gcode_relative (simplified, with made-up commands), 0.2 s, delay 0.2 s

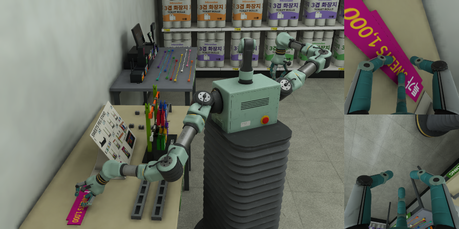R 423 -479 314, 4 5 -100, 43 90 6, 44, tips 0 -30 147, 26 15 147, -26 15 146. L 58 818 27, 30 61 -73, 32 65 69, 44, tips 0 30 146, 26 -15 147, -25 -15 147. Base. Camera -1264 816 1052, 85 -29 -44, -34 -94 -3

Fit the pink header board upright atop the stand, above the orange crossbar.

T1 G91 G1 X0.0 Y0.0 Z0.0 A0.0 B0.0 C0.0 S44.2
T2 G91 G1 X-0.4 Y-0.6 Z-0.1 A0.0 B0.0 C0.0 S48.5
T2 M100 (middle) -1.6 -0.3 0.2
